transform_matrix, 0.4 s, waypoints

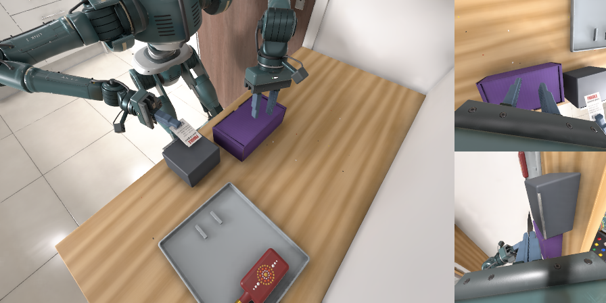R 445 -247 107, 91 39 -17, -17 -2 -98, 0. L 582 -46 129, 14 -18 -97, -29 -95 14, 36. Base. Camera 836 -390 545, -43 36 -83, 65 76 -1
right matrix: 0.383 -0.173 0.907 0.445 -0.922 -0.020 0.386 -0.247 -0.048 -0.985 -0.167 0.107; gripper: 0.000
left matrix: 0.946 -0.294 0.137 0.582 -0.268 -0.946 -0.182 -0.046 0.183 0.136 -0.974 0.129; gripper: 0.036
base: 0.000 0.000 0.000

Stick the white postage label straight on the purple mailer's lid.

right matrix: 0.382 -0.161 0.910 0.481 -0.923 -0.016 0.385 -0.163 -0.048 -0.987 -0.155 0.110
left matrix: 0.986 -0.012 0.167 0.583 -0.005 -0.999 -0.047 -0.040 0.167 0.046 -0.985 0.137; gripper: 0.013
